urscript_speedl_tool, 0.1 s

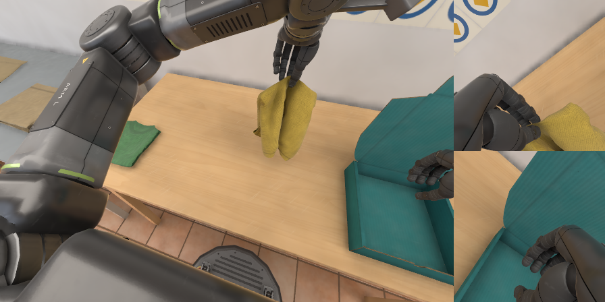R 413 363 169, 0 100 0, 32 0 95, 26, tips 15 26 124, 21 68 125, 4 67 126, -13 67 122, -28 70 109. L 151 232 377, 0 100 2, -32 2 -95, 0, tips 14 -39 125, 20 -53 126, 4 -52 126, -13 -47 122, -28 -49 109. Base. Head 18 51. Camera 566, -1 80 60, 100 2 0

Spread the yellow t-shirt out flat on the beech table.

speedl(in_tool([0.000, 0.000, 0.000, 0.00, 0.00, 0.00]), a=5) # right
rq_move(185) # right
set_thumb([0.000, 0.000, 0.000]) # right
set_index([0.000, 0.000, 0.000]) # right
set_middle([0.000, 0.000, 0.000]) # right
set_ring([0.000, 0.000, 0.000]) # right
set_little([0.000, 0.000, 0.000]) # right
speedl(in_tool([-0.009, -0.065, 0.043, 0.23, 0.03, 0.00]), a=5) # left
rq_move(255) # left
set_thumb([0.000, 0.000, 0.000]) # left
set_index([0.000, 0.000, 0.000]) # left
set_middle([0.000, 0.000, 0.000]) # left
set_ring([0.000, 0.000, 0.000]) # left
set_little([0.000, 0.000, 0.000]) # left
set_base([0.000, 0.000, 0.00])
set_head([0.00, 0.00])
